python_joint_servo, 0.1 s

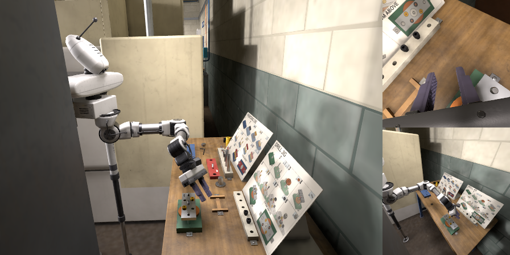R joints -32 88 86 109 124 71 -58, 813 -240 121, 59 -26 -76, -40 -92 0, 32. Torso joints 632. Camera 1011 -1083 699, -27 91 -32, 96 28 -3
arm.servo_j([-0.552, 1.537, 1.497, 1.895, 2.159, 1.242, -1.005])
arm.gripper.move(0.032)
torso.move(0.632)

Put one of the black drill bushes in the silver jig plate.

arm.servo_j([-0.522, 1.534, 1.493, 1.720, 2.139, 1.193, -0.919])
